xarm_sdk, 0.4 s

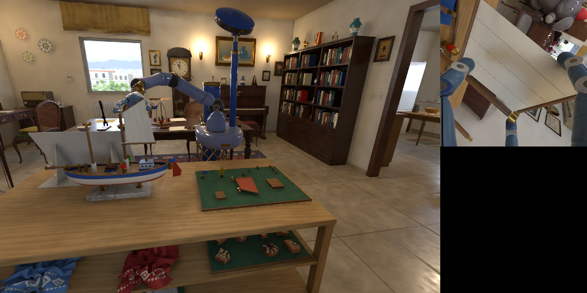R 556 -444 359, 88 5 -47, 47 -5 88, 123, tips 0 -65 150, 64 32 149, -64 32 149. Base. Camera 1489 -243 507, -93 18 -31, 18 98 2
arm.set_servo_cartesian([556.4, -443.6, 359.0, 118.2, -3.6, 91.1])
arm.set_gripper_position(737)
arm.move_thumb(0.0, -65.0, 150.0)
arm.move_index(64.5, 32.0, 148.9)
arm.move_middle(-64.2, 32.1, 148.5)
base.move(0.0, 0.0, 0.0)

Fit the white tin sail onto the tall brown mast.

arm.set_servo_cartesian([556.7, -443.9, 354.1, 118.2, -3.5, 91.2])
arm.set_gripper_position(647)
arm.move_thumb(0.0, -65.4, 150.0)
arm.move_index(51.2, 30.0, 151.2)
arm.move_middle(-50.5, 29.4, 151.0)
base.move(0.2, -0.1, 0.0)
